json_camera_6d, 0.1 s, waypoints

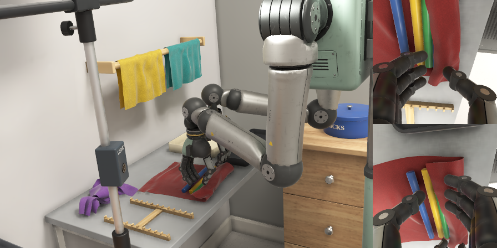R 102 123 1461, 6 95 32, 83 13 -54, 27, tips 0 -23 145, 23 22 147, 0 22 147, -23 22 147. L 41 177 1324, 7 94 33, 84 12 -53, 23, tips 0 21 145, 23 -19 147, 0 -20 146, -23 -20 147. Base. Camera 1393, -9 -95 -31
{"right": {"position": [0.102, 0.123, 1.461], "rotation": [0.555, -0.296, 0.778, 0.830, 0.133, -0.542], "gripper": 0.027, "thumb": [0.000, -0.023, 0.145], "index": [0.023, 0.022, 0.147], "middle": [0.000, 0.022, 0.147], "ring": [-0.023, 0.022, 0.147]}, "left": {"position": [0.041, 0.177, 1.324], "rotation": [0.541, -0.309, 0.782, 0.838, 0.124, -0.531], "gripper": 0.023, "thumb": [0.000, 0.021, 0.145], "index": [0.023, -0.019, 0.147], "middle": [0.000, -0.020, 0.146], "ring": [-0.023, -0.020, 0.147]}, "base": [0.000, 0.000, 0.000]}

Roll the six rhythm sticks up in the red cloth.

{"right": {"position": [0.091, 0.108, 1.477], "rotation": [0.554, -0.296, 0.778, 0.831, 0.133, -0.541], "gripper": 0.036, "thumb": [0.000, -0.028, 0.145], "index": [0.023, 0.026, 0.147], "middle": [0.000, 0.026, 0.147], "ring": [-0.023, 0.026, 0.147]}, "left": {"position": [0.035, 0.163, 1.335], "rotation": [0.541, -0.310, 0.782, 0.838, 0.124, -0.531], "gripper": 0.024, "thumb": [0.000, 0.021, 0.145], "index": [0.023, -0.019, 0.147], "middle": [0.000, -0.019, 0.146], "ring": [-0.023, -0.020, 0.147]}, "base": [-0.001, 0.000, 0.000]}
